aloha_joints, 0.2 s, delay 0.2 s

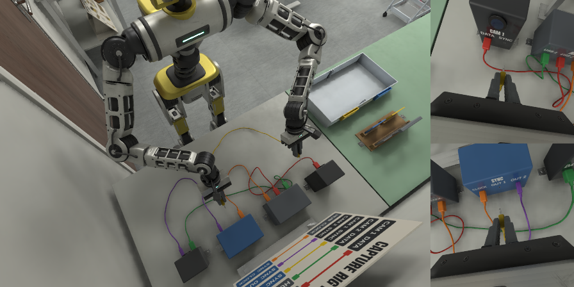R joints 38 32 -56 96 26 -75 52, 527 -161 80, 50 -1 -87, -1 -100 0, 11. L joints 58 45 -83 96 39 -60 62, 530 210 81, 50 0 -87, -1 -100 0, 11. Torso joints 478. Base. Camera 641 -233 926, -36 19 -91, 53 85 -3
[1.017, 0.791, -1.452, 1.677, 0.681, -1.047, 1.082, 0.10, 0.671, 0.559, -0.972, 1.667, 0.446, -1.307, 0.902, 0.10, 0.478, 0.000, 0.000, 0.000]

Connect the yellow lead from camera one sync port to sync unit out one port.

[1.006, 0.697, -1.452, 1.475, 0.702, -0.953, 0.998, 0.00, 0.701, 0.483, -0.980, 1.470, 0.443, -1.201, 0.841, 0.00, 0.478, 0.000, 0.000, 0.000]
